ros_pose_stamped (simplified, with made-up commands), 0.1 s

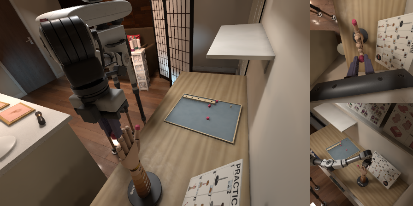R 744 -413 417, 1 1 -100, 93 38 1, 17. Base. Camera 1012 -512 680, -57 56 -60, 76 63 -14
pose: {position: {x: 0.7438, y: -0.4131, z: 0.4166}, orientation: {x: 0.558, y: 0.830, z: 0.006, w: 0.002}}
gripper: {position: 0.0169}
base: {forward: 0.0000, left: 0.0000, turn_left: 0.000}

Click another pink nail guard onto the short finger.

pose: {position: {x: 0.7449, y: -0.4188, z: 0.3956}, orientation: {x: 0.558, y: 0.830, z: 0.003, w: 0.005}}
gripper: {position: 0.0000}
base: {forward: -0.0001, left: -0.0001, turn_left: 0.000}
